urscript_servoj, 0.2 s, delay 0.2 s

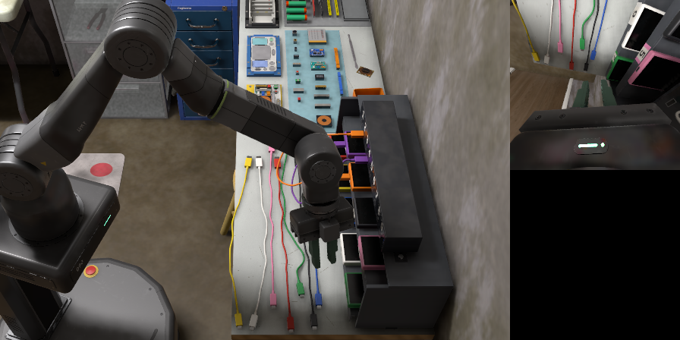R joints -14 48 72 -20 54 77, 683 33 150, 19 -24 -95, 78 62 0, 22. Torso joints 485. Camera 757 -610 1158, -21 62 -76, 95 32 0
servoj([-0.2525, 0.8395, 1.2620, -0.3546, 0.9447, 1.3495])
rq_move(203)
set_torso([0.485])

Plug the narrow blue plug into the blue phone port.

servoj([-0.2445, 0.9791, 1.2385, -0.3936, 0.9123, 1.6490])
